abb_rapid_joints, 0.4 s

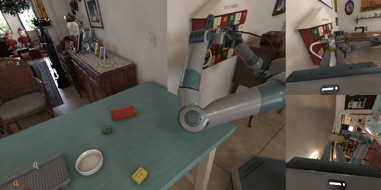R joints 58 6 -41 104 -52 41 -135, 483 201 420, -34 87 37, -17 33 -93, 20. L joints 47 62 -7 127 -64 57 -10, 509 224 386, 37 -91 -19, -92 -38 4, 24. Torso joints 599. Camera -71 964 580, 78 -35 -51, -46 -88 -9
T_ROB_R: MoveAbsJ [57.6,5.6,-41.5,103.6,-52.0,41.3,-134.6], vmax, fine, tool0;
T_ROB_R: g_MoveTo 19.7;
T_ROB_L: MoveAbsJ [46.5,62.5,-6.8,126.9,-63.9,57.4,-9.5], vmax, fine, tool0;
T_ROB_L: g_MoveTo 23.8;
Set_torso [599.3];

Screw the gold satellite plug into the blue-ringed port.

T_ROB_R: MoveAbsJ [68.1,10.0,-45.9,101.7,-53.7,46.3,-127.0], vmax, fine, tool0;
T_ROB_L: MoveAbsJ [54.1,63.3,-11.6,125.4,-64.0,63.2,-6.4], vmax, fine, tool0;
T_ROB_L: g_MoveTo 0.9;
